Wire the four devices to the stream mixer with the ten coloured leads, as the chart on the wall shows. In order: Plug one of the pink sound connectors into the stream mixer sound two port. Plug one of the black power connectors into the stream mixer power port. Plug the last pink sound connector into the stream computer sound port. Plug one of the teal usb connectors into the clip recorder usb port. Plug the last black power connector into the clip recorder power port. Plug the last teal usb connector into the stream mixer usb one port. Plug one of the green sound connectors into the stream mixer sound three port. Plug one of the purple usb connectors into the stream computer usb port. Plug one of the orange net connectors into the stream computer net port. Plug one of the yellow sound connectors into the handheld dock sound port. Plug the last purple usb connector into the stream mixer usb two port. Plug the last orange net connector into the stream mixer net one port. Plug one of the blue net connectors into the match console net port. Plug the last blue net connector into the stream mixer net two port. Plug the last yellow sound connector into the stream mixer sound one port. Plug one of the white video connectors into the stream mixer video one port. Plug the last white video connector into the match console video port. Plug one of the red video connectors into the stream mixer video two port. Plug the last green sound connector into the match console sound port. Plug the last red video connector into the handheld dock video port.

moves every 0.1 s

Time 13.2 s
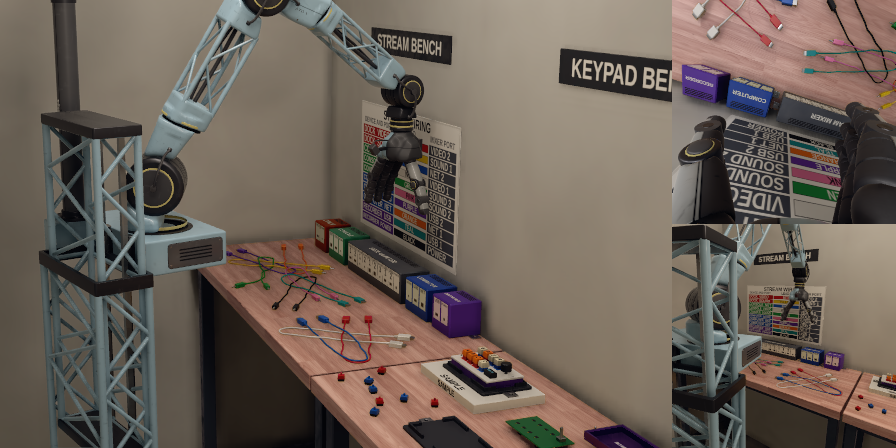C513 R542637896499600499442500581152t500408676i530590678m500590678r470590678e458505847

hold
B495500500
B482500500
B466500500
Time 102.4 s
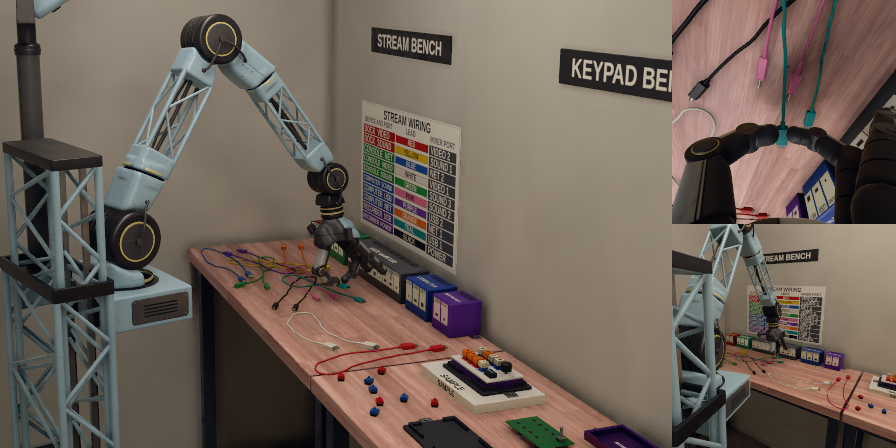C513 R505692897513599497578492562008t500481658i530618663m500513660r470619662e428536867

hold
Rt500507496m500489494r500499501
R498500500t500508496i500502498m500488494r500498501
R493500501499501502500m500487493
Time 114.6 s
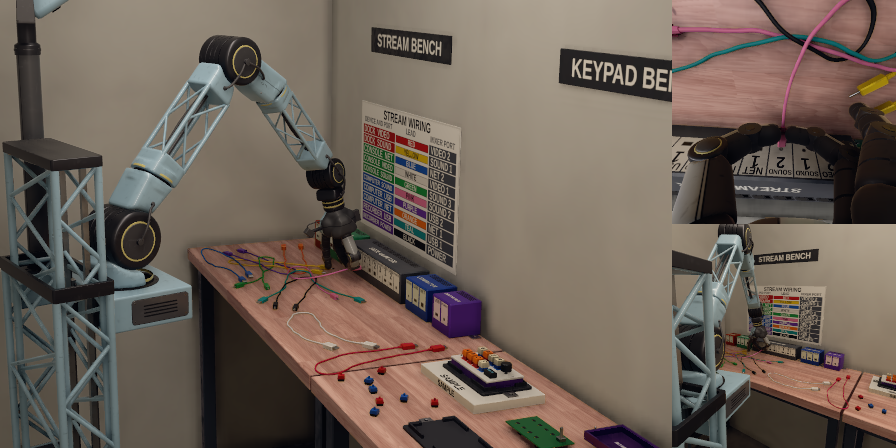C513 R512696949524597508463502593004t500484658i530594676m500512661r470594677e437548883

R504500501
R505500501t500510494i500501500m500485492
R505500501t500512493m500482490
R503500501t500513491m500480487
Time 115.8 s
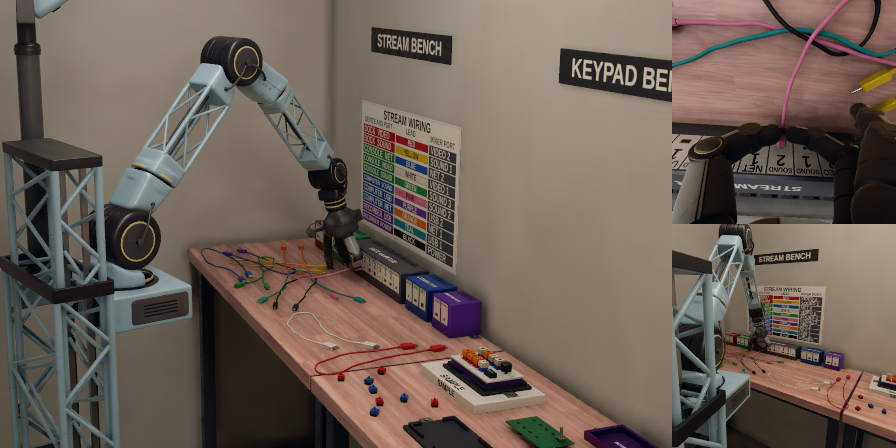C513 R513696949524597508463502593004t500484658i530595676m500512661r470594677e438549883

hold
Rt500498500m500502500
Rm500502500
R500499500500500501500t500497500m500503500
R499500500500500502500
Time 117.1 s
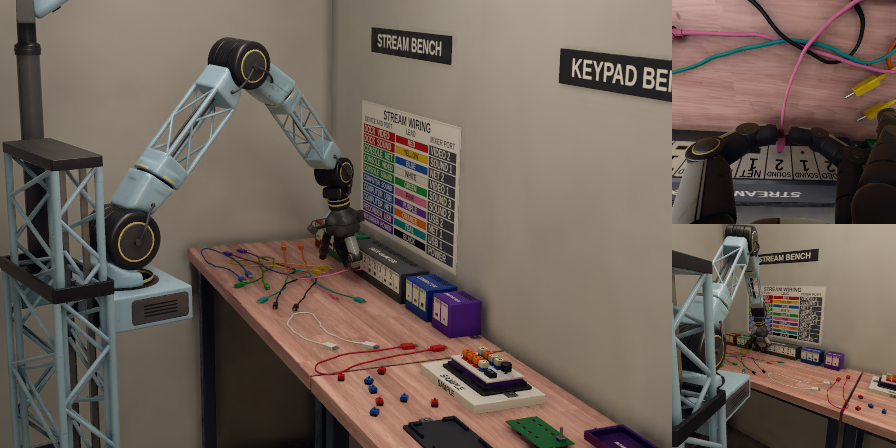C513 R512696949516598508462499593010t500482658i530621660m500515660r470621660e443550880

Ri500504497r500505496
Rt500504499i500503498m500497500r500502498
Rt500505499m500495500
Rt500505500
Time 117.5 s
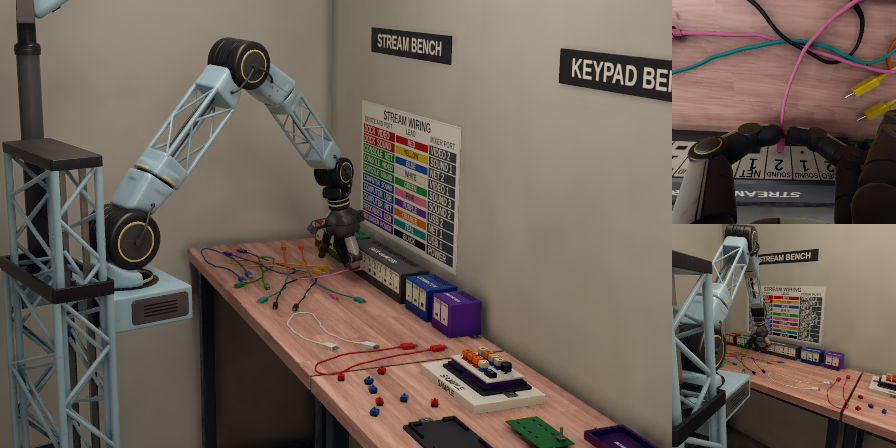C513 R512696949516598508462499593004t500485658i530625657m500512660r470623659e443550880

Rt500504500m500495500
R500500500t500504500m500495500
Rt500504500
R501500500t500500499m500499499r500502498
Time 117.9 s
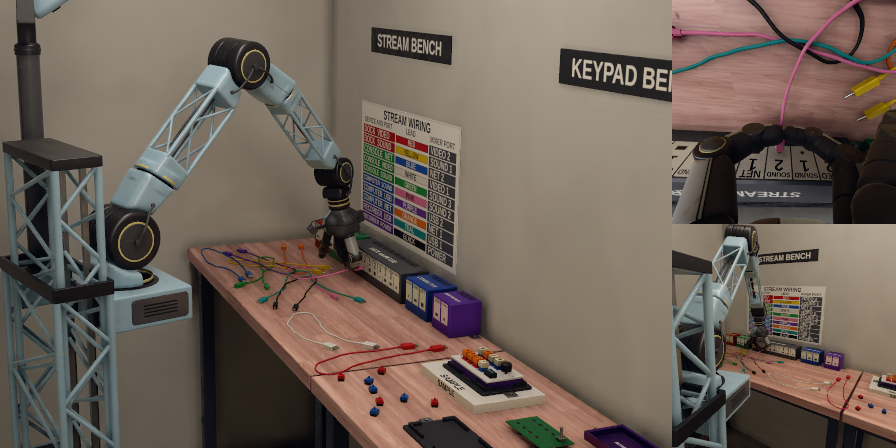C513 R512696949516598508462499593000t500488658i530625657m500509661r470623659e443550880

R503500501t500502499i500498502m500496498r500500499
R504500501i500496504r500498502
R505500502t500502499i500495505r500497502
R506499502t500503498i500495504m500494497r500498501
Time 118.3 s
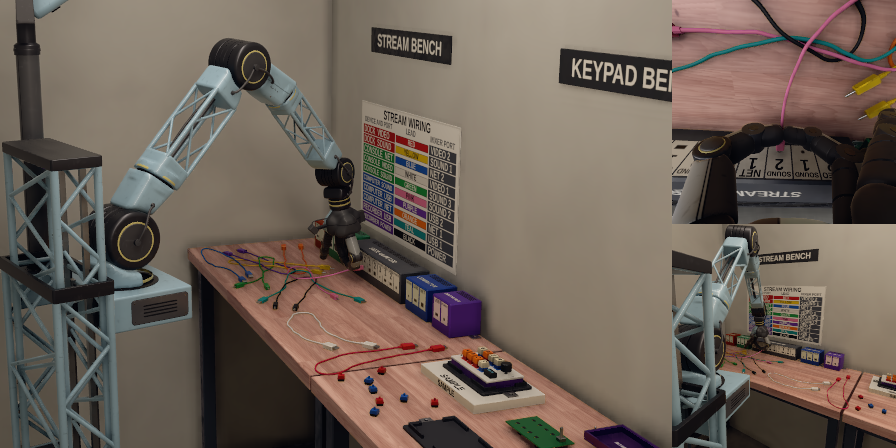C513 R512696950516598508462499593000t500488658i530621661m500508660r470617664e443550880

R507500502t500505498i500493505m500492496r500496503
R508500503t500505498i500493506r500497503
R509500503t500504498i500495504m500493496r500497502
R508500503t500503498i500497502m500494496r500498502
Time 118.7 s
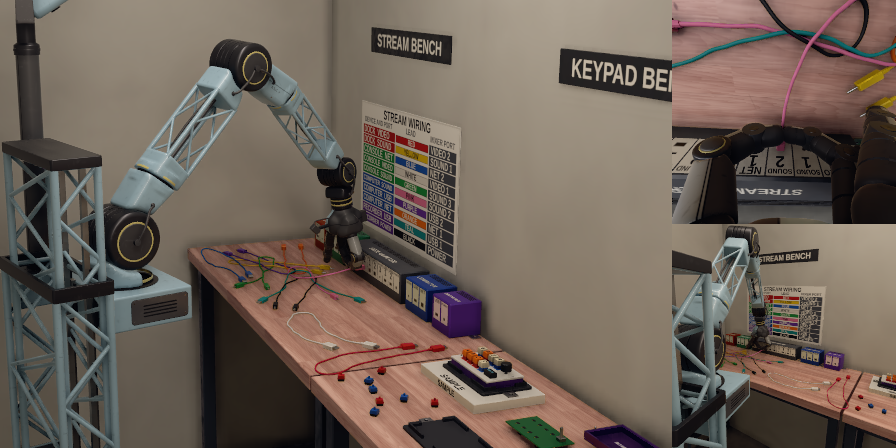C513 R514696950516598508463499593000t500489657i530611668m500507660r470610668e444551880

Rr500496503
Rt500502498m500495496
Ri500497502m500495497r500498501
Rt500502499
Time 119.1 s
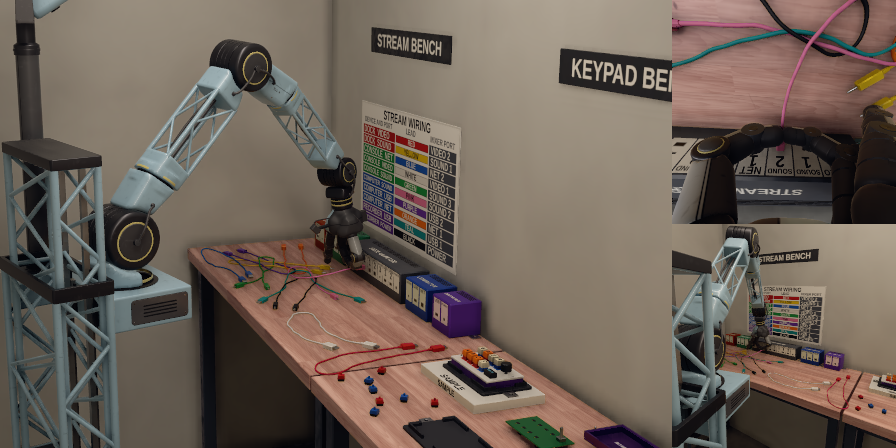C513 R514696950516598508463499593000t500488656i530608670m500507659r470607671e444551880

Rm500496497
Rt500502499
hold
Rt500501499m500497498
R505500502t500500499i500502499m500498499r500505497
R503500501t500496501i500508494m500504500r500515489
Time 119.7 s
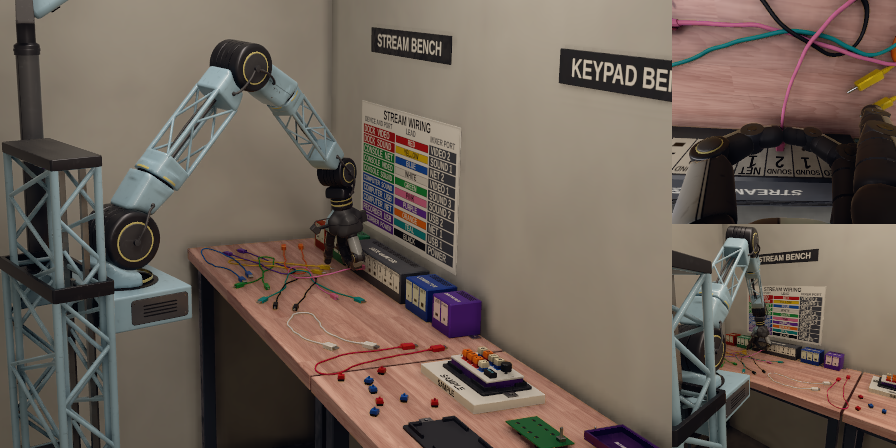C513 R514696950516598508462499593000t500487655i530608670m500507658r470605672e444551880

R501499500t500492502i500512491m500511502r500517487
R499499499t500491502m500512502r500513490
R497498498t500492503i500510492m500508502r500509493
R496496498i500506495
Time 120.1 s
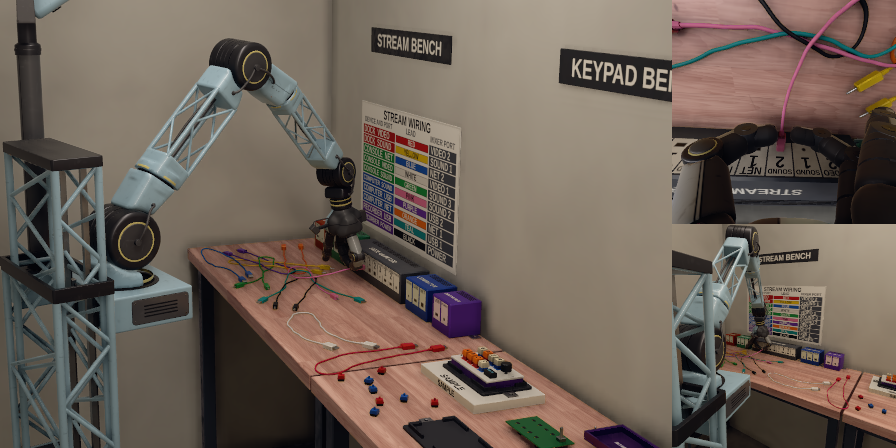C513 R513696950516598508462499593015t500479657i530616665m500518660r470619662e444550880

R496491498500499501500t500499501i500505496m500500501r500505496
R497485496499500503500t500501500i500505496m500499500r500505495
R497484492497500506500t500497500i500505496m500503500
R494487488495501509500t500497500i500505495r500504496
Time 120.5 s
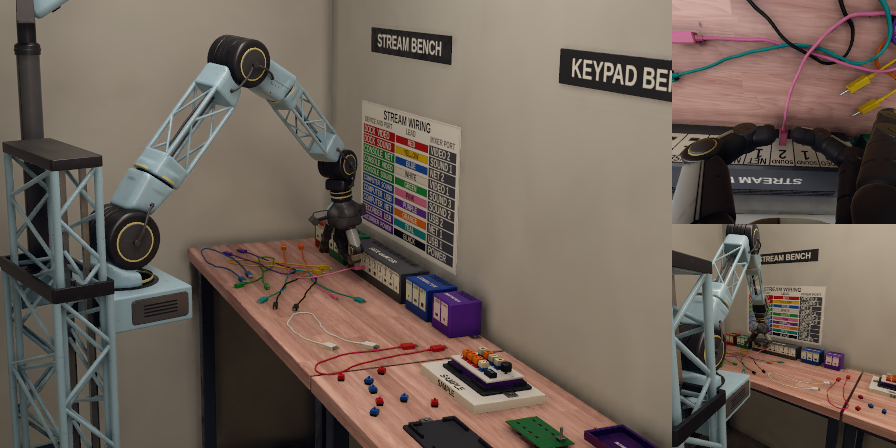C513 R511690947510599506462499593018t500478658i530621661m500519660r470620661e443548877

R488493477495505510500i500505496
R480496463496511509500t500499500
R473497452498518506500
R471498448499525503500t500501500i500504496m500499499r500505496
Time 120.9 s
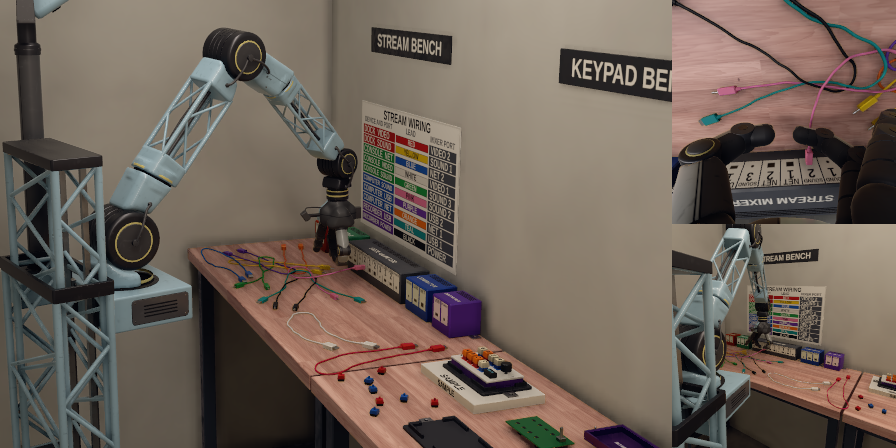C513 R502688932501600501481499598022t500476657i530622659m500521660r470621660e441544871

R473500451499534501500i500503497
R475500457499542501500i500503497m500499500r500503497
R479500463500546501500
R482500468500548501500e475488499
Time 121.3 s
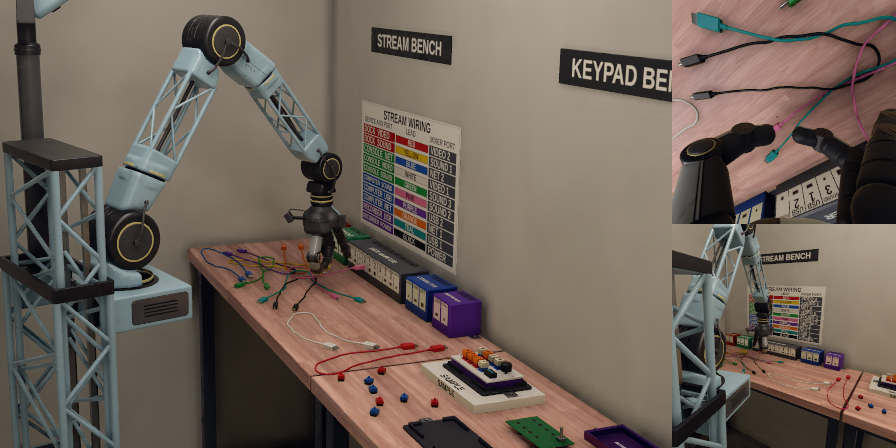C513 R492688914501600501540499592020t500477658i530622659m500520660r470625657e430536865

R485500472500548501500
R486500476499548501500
R487500477499548501500
R488500478500548501500
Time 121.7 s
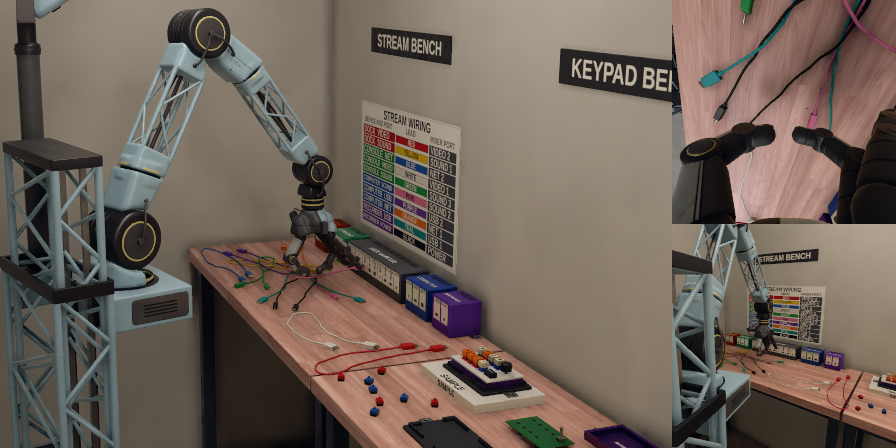C513 R486688904500600500590500545020t500477658i530622659m500520660r470625657e421532865

R487501478500547501500
R487502477500547501500
R487507476500542500500
R486517475499533500500
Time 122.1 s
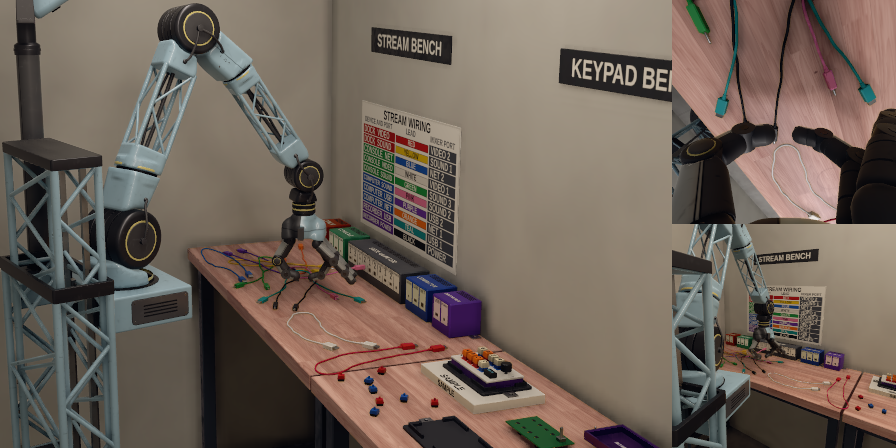C513 R481690896500600501599500489020t500477658i530622659m500520660r470625657e415530865

R488522478499521500500
R492520484
R495512491500502500500
R498505496
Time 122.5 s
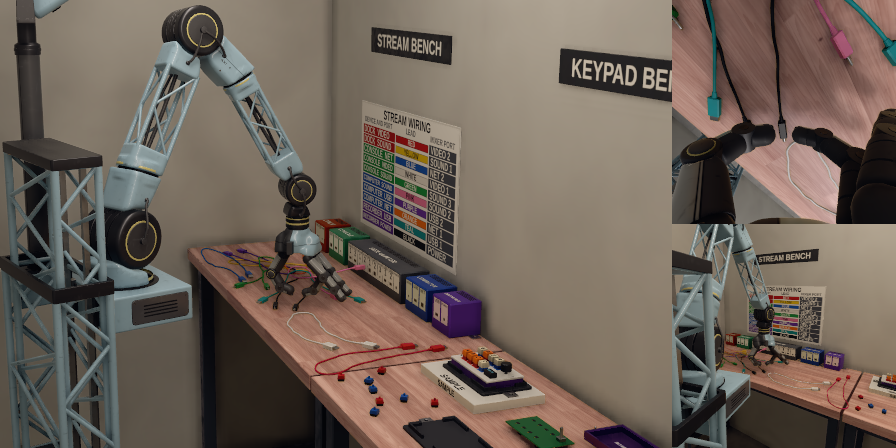C513 R477697889500600500595500470020t500477658i530622659m500520660r470625657e417531867

hold
hold
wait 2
R500501500498499500500
R500502501495497500500
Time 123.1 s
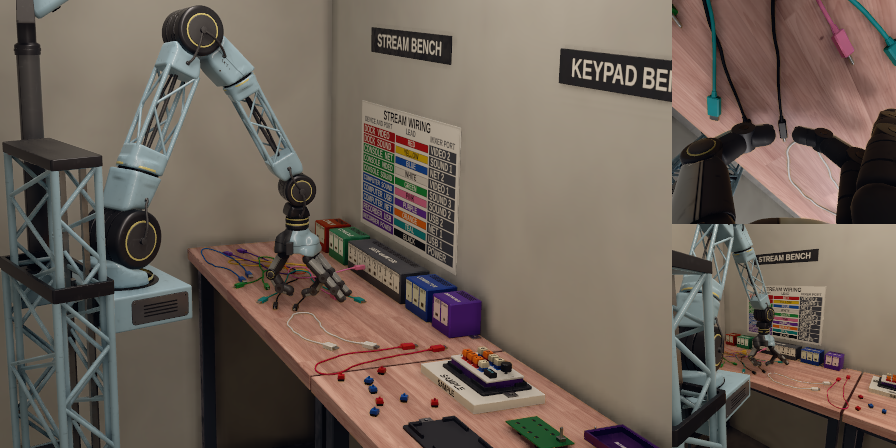C513 R477697889500600499596500470020t500477658i530622659m500520660r470625657e417531867

R499504502492495500500
R499506501490494500500
R499507501489493499500
R499507501488493499500
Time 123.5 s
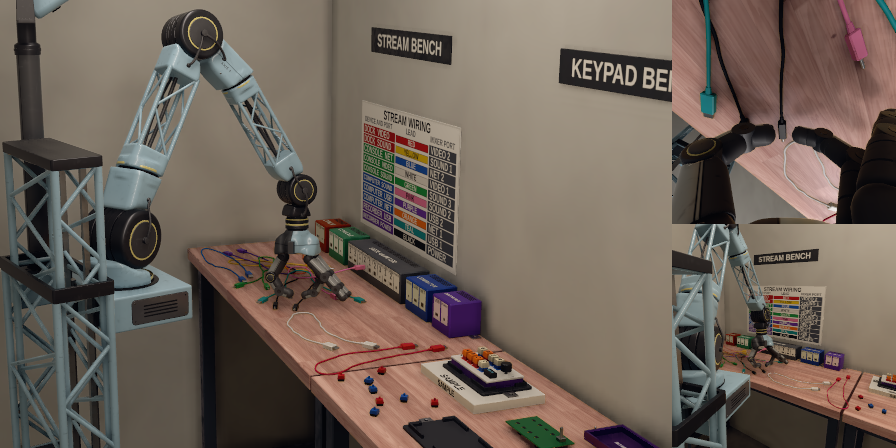C513 R477700889501599486598496479020t500477658i530622659m500520660r470625657e416535876

R498506502489494499500
R499506501491495499500
R500508500494496499500
R500511500
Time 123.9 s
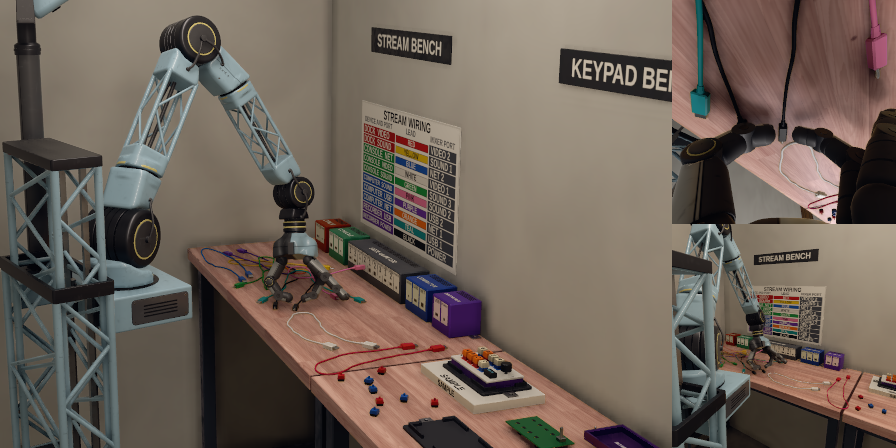C513 R477702889504597474599493487020t500477658i530622659m500520660r470625657e413539886

R500508500
R500506500t500501501i500503497m500498500
Rt500504501m500495500
Rm500495500
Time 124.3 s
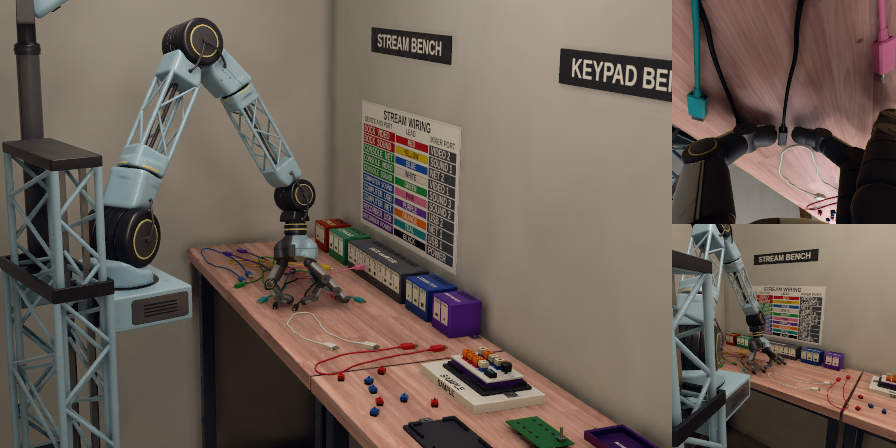C513 R477703889502596474599494487015t500480656i530622660m500518660r470625657e415540887

Rt500503502i500503497m500495500
Rt500503502m500495500
Rm500495500
Rt500501499i500503497m500495498r500499501
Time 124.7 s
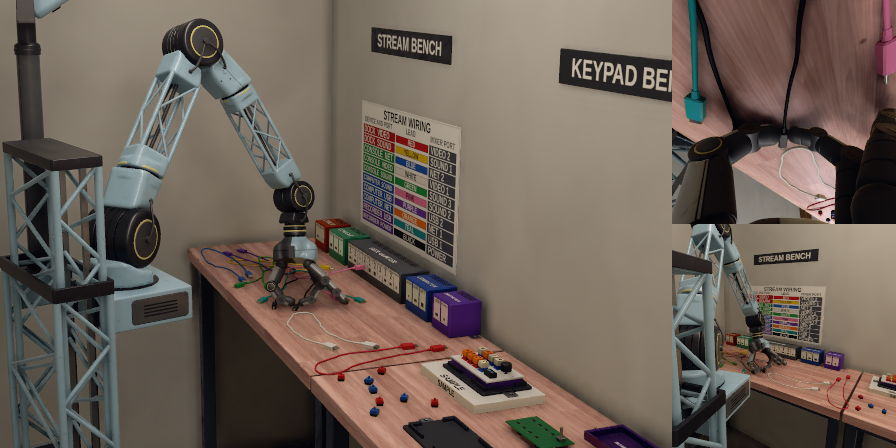C513 R477704889503596473599493487007t500484658i530621660m500514661r470625657e414540888

Rt500507495i500500499m500485491r500494505
Rt500513491i500497503m500477484r500493506
Rt500515490i500494505m500475483r500492506
R500499500t500517490i500494505m500474483r500492506
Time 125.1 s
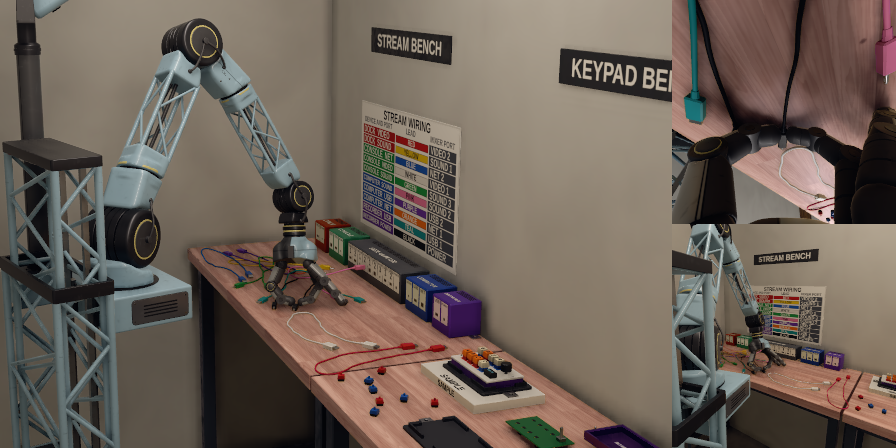C513 R477704889504596473599493487005t500484657i530617664m500513660r470618662e414540888

R500492500i500493505r500492506
R500485500t500517489r500492505
R500478499i500496503r500492505
R500476499i500495503r500492505
